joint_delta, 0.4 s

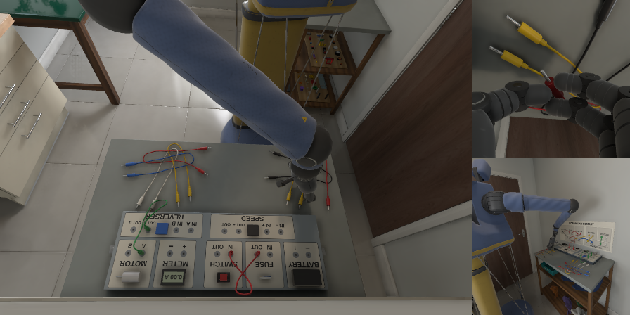R joints 86 38 -119 99 -47 11 -33, 679 -126 57, -17 34 -92, -98 -8 15, 0, tips 0 -11 158, 15 12 160, -15 4 157. Torso joints 858. Base. Camera 961 -482 793, -49 17 -86, 21 97 8

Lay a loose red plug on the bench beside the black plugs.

R453608532624561332761500t500506497i500490494m500498499 T499 B500500500
